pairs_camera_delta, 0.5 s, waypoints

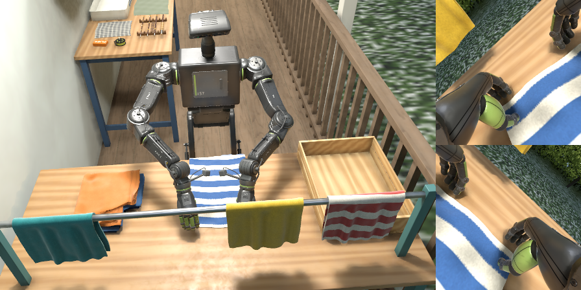R -96 308 1601, 8 73 68, 23 65 -73, 42, tips 15 18 124, 21 75 125, 4 75 125, -13 76 122, -28 79 109. L 90 300 1606, -3 73 68, 11 -68 73, 43, tips 15 -18 124, 21 -76 125, 4 -76 125, -13 -76 121, -28 -78 109. Base. Camera 2119, -3 -75 -66

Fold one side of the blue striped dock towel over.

R: position x=+1 y=+10 z=+9 grip=-1 thumb thumb_x=+0 thumb_y=+1 thumb_z=+0 index index_x=+0 index_y=+0 index_z=+0 middle middle_x=+0 middle_y=+0 middle_z=+0 ring ring_x=+0 ring_y=+0 ring_z=+0 little little_x=+0 little_y=+0 little_z=+0 | L: position x=+0 y=+10 z=+9 grip=-1 thumb thumb_x=+0 thumb_y=+0 thumb_z=+0 index index_x=+0 index_y=+0 index_z=+0 little little_x=+0 little_y=+0 little_z=+0 | base forward=+0 left=+0 turn_left=+0.0
